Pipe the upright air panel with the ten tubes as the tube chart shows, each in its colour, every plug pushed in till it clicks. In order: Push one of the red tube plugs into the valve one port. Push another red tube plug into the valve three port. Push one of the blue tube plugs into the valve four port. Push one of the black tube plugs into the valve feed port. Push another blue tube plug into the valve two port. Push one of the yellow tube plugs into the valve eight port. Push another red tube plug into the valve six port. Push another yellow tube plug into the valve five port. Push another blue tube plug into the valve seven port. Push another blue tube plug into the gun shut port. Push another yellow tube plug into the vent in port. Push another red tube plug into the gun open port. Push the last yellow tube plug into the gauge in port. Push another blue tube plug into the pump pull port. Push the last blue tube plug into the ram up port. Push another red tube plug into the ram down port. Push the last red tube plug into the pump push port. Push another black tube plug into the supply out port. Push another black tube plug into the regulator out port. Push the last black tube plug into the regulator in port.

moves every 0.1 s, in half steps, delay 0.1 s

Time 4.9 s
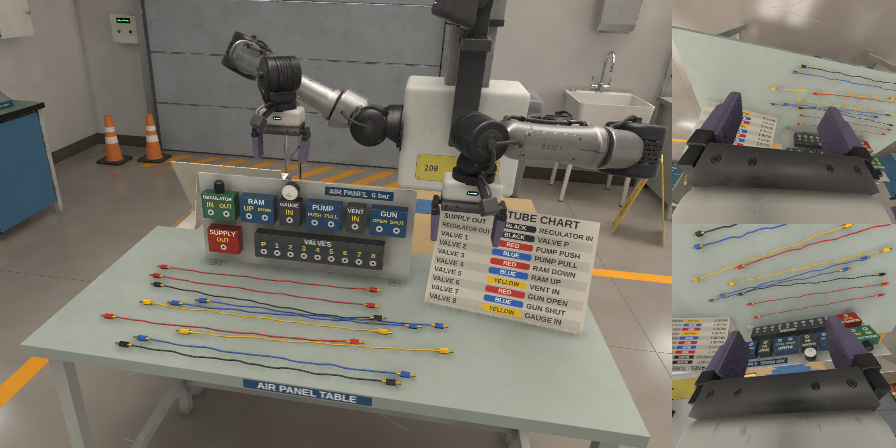C525 R472586527500600500401500517094e441542603 L559597455500600500401500517094e636562480

hold
R500494500 L500494500
R500480500e500482500 L500480500e500482500
R500464500e500464500 L500464500e500464500
R500456500e500454500 L500454500e500454500
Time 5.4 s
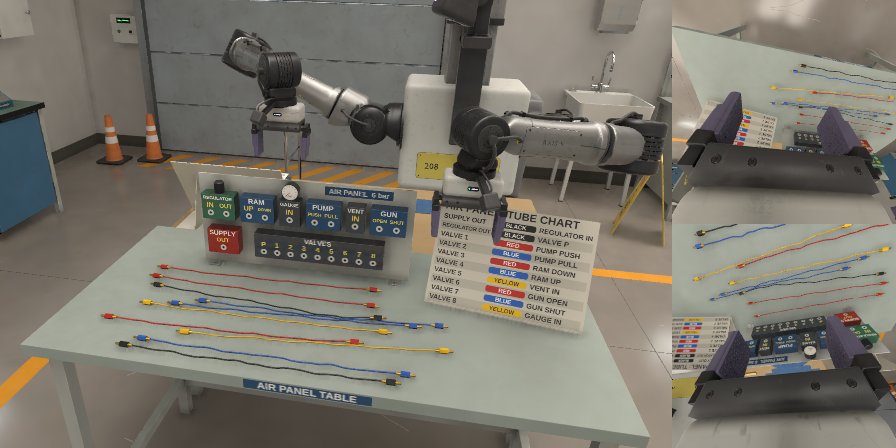C525 R472583527500600500401500517094e441540603 L559594455500600500401500517094e636560480

R500458500e500456500 L500458500e500456500
R500464500e498462500 L500466500e500462500
R500480500e498478500 L500482500e500478500
hold
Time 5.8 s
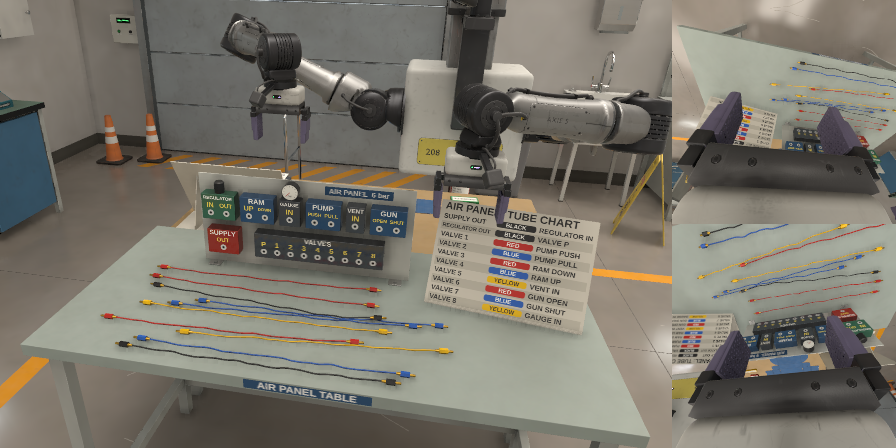C525 R472575527500600500401500517094e441531603 L559586455500600500401500517094e636551480

hold
hold
hold
hold
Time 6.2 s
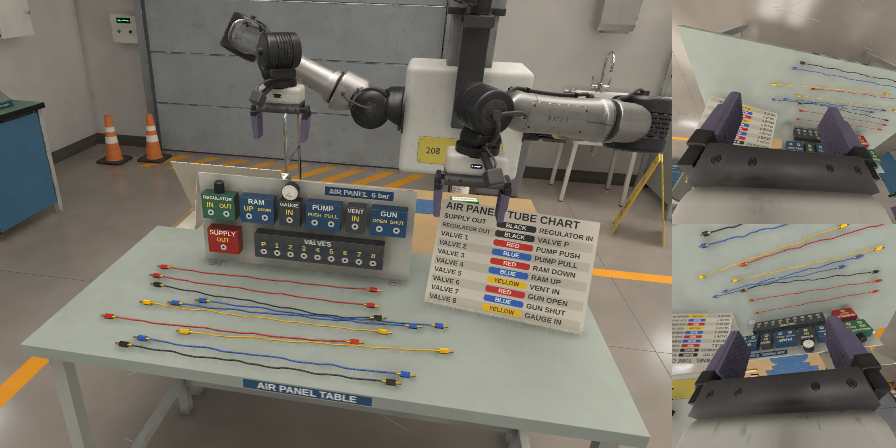C525 R472575527500600500401500517094e441530603 L559586455500600500401500517094e637550480

B500500499
B500500495
B501500490
B502500486
B502500482
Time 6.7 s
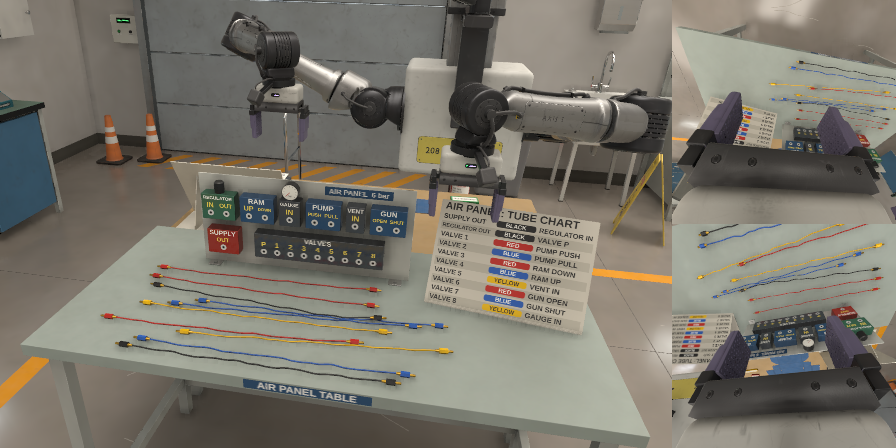C525 R471575529500600500402500519094e441530605 L557586455500600500402500519094e635550479

B502500477
L500500500 B503500472
B504500468
B505501464
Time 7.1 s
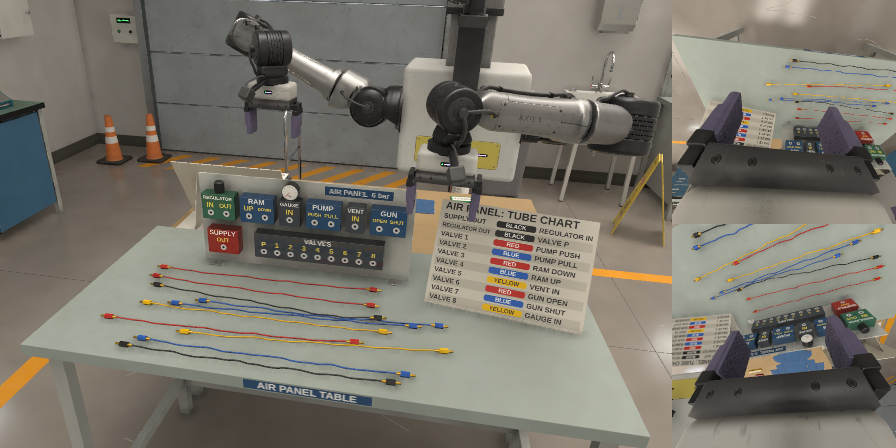C525 R466575537500600500403500526094e442530614 L546586456500600500403500526094e627550475

B506501460
B507500456
B507501452
R498500500 B508502448
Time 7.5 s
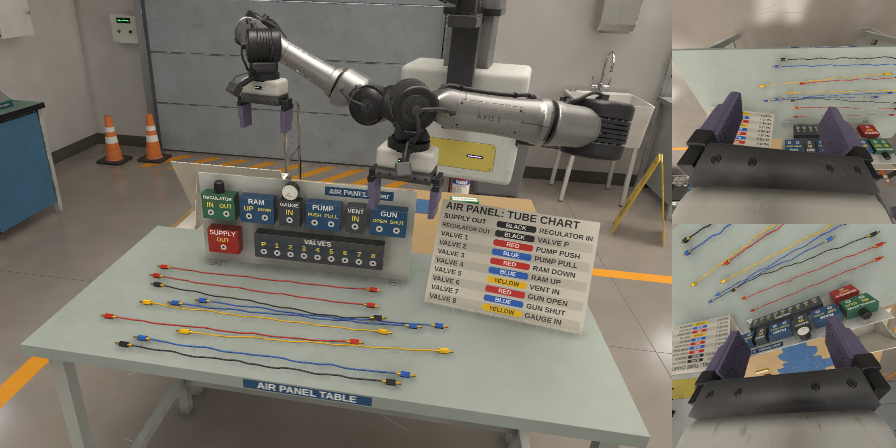C525 R460575550500600500407500538094e445530628 L529586459500600500407500538094e612550468

B510503445
B512504442
B513504438
B514505435
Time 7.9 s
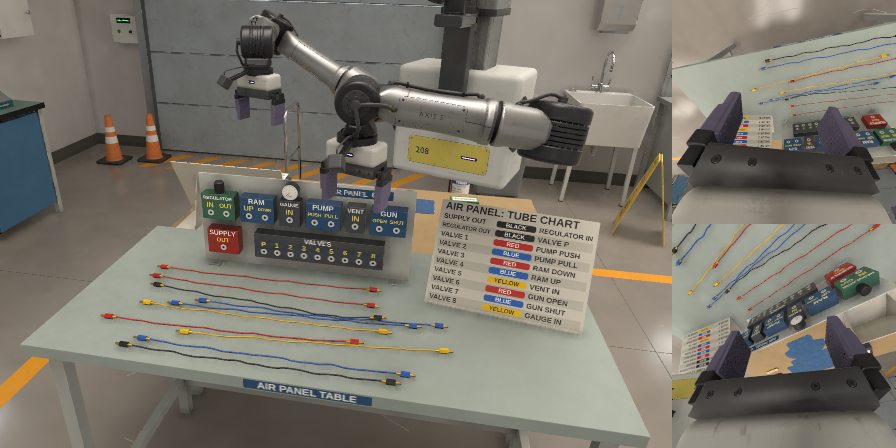C525 R455575566500600500415500553094e454530646 L508586466500600500415500553094e592550460

B515506432
B516508429
B517510427
B518512424
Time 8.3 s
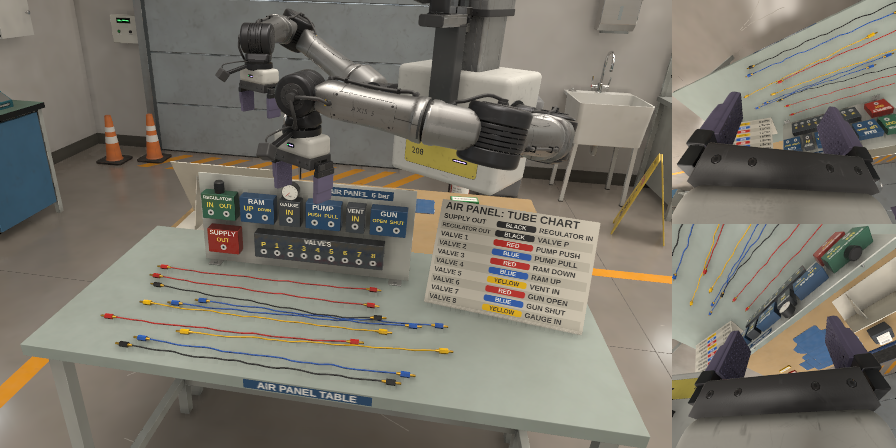C525 R453575586500600500428500570094e468530664 L484586477500600500428500570094e565550454

B518513422
B519515420
B519518418
B518520417
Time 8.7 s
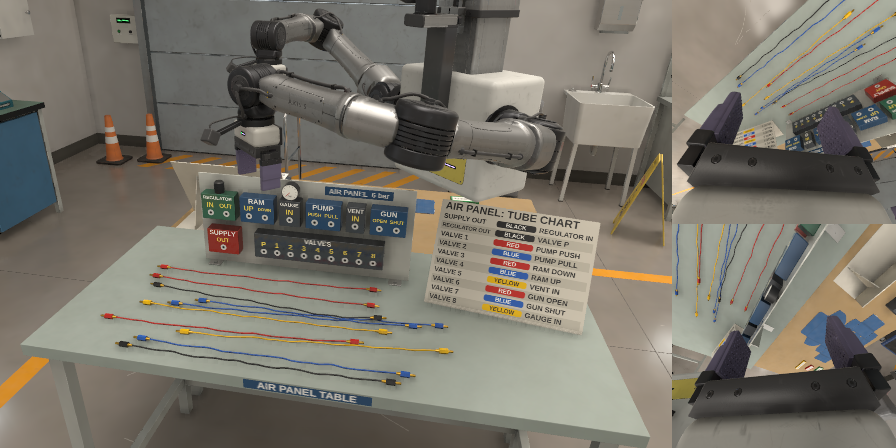C525 R457575607500600500447500585094e490530679 L462586493500600500447500585094e535550452

B518521415
B518523415
B516525414
B514527414
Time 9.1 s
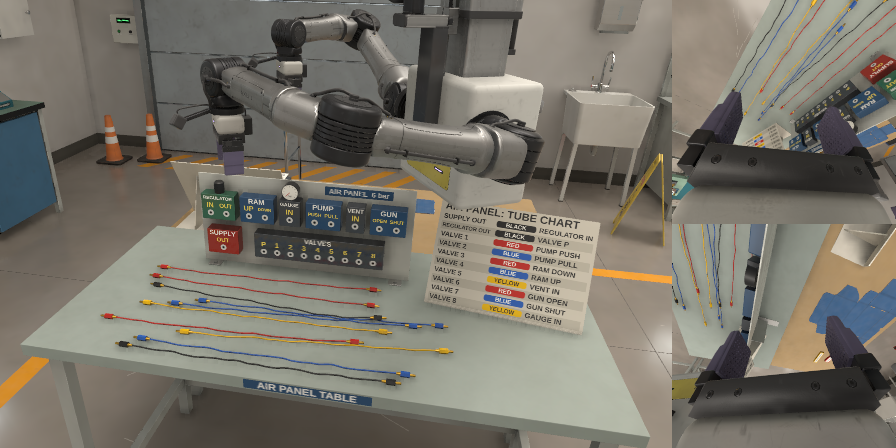C525 R472575626500600500473500596094e528530686 L443586516500600500473500596094e499550457

B513528413
B512529413
B510530413
B507530413
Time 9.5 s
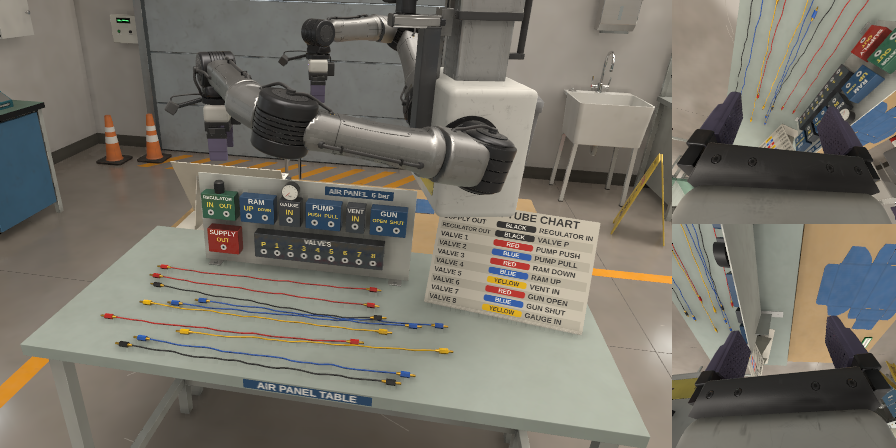C525 R490575637500600500496500600094e554530684 L437586536500600500496500600094e480550464

B505530414
B503529414
B501528416
B500527418
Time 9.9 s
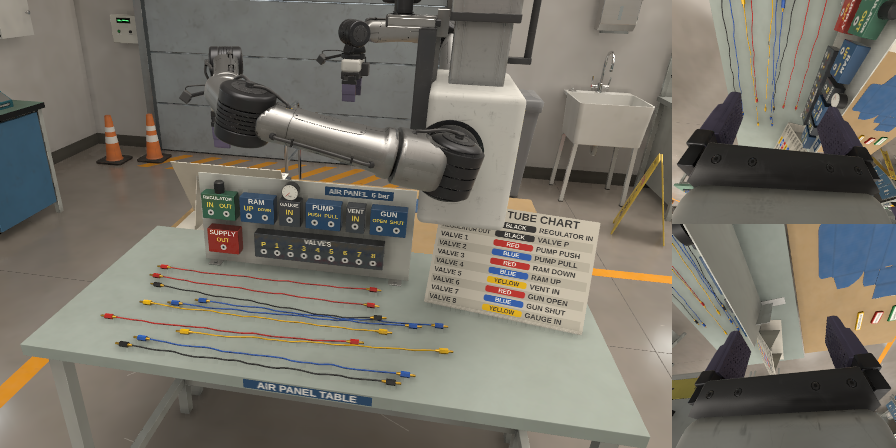C525 R516575643500600500522500598094e589530671 L439586559500600500522500598094e461550479

B498527419
B496525421
B495523422
B494521425
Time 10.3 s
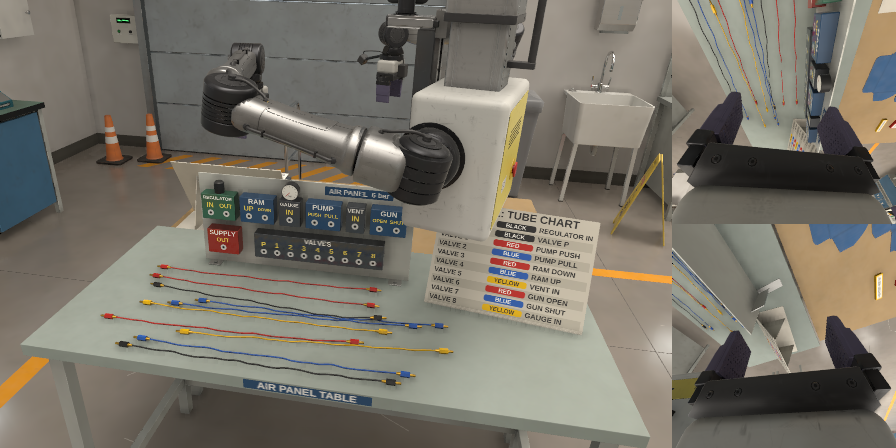C525 R544575642500600500545500589094e622530652 L449586580500600500545500589094e451550496

B493519427
B493518431
B493516433
B492514436
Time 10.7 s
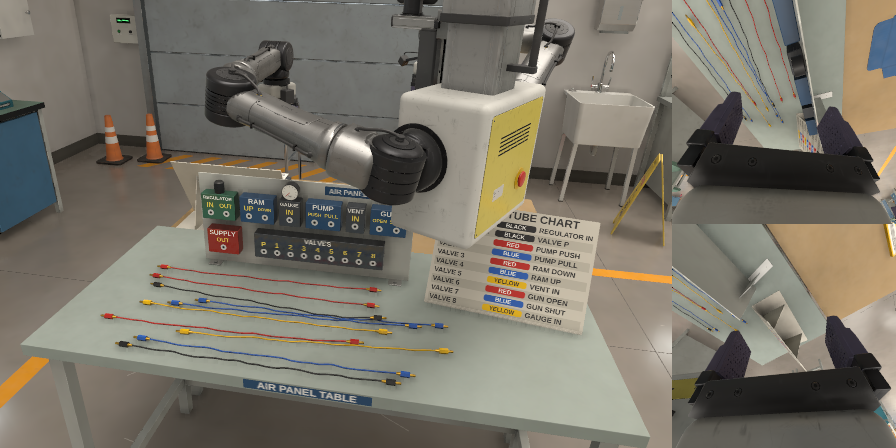C525 R571575636500600500563500577094e649530628 L464586596500600500563500577094e448550515

B492512439
B493511442
B494509445
B494507449
